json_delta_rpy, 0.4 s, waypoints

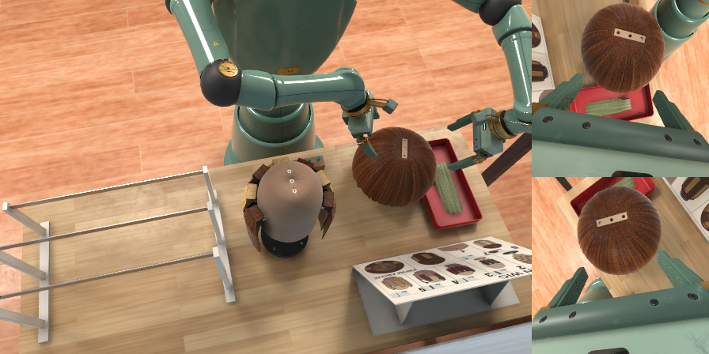R 402 171 236, 19 46 -87, 93 -37 0, 110. L 479 365 236, -18 -46 -87, -93 38 0, 110. Base. Camera 920 -231 1205, -42 9 -90, 20 98 0

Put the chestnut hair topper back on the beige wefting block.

{"right": {"position": {"x": -12.8, "y": -20.1, "z": -83.9}, "rotation": {"roll": 0.0, "pitch": 0.0, "yaw": -0.1}}, "left": {"position": {"x": 3.3, "y": 14.9, "z": -85.1}, "rotation": {"roll": 0.1, "pitch": 0.0, "yaw": -0.3}}, "base": {"forward": 0.2, "left": 0.2, "turn_left": 0.0}}
